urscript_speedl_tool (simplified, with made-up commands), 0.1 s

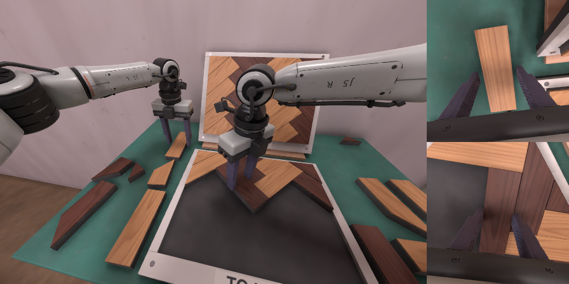R 76 329 259, 0 100 0, 82 0 57, 53. L -137 342 458, 0 100 0, 99 0 -15, 69. Base. Camera 373, 0 60 80, 100 0 0

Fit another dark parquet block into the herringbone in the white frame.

right: speedl(in_tool([0.004, 0.003, -0.002, 0.00, 0.00, 0.00]), a=5)
right: rq_move(119)
left: speedl(in_tool([0.000, 0.000, 0.000, 0.00, 0.00, 0.00]), a=5)
left: rq_move(198)
set_base([0.000, 0.000, 0.00])
